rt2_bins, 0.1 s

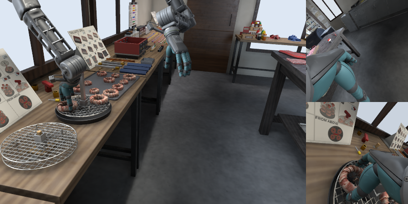R 329 -354 921, -1 1 -100, -100 -8 1, 82, tips 15 -1 125, 24 94 126, 6 97 125, -10 43 55. L 562 45 1102, 0 0 -100, -100 0 0, 96, tips 15 12 123, 21 -106 124, 4 -106 125, -13 -107 122. Base. Camera 1310 -490 1368, -78 46 -42, 49 87 5

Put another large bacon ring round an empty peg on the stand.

0 128 128 133 128 128 128 7 128 125 128 128 131 128 128 130 128 128 128 130 128 128 128 128 128 128 0 128 128 128 128 128 128 128 128 128 128 128 128 128 128 128
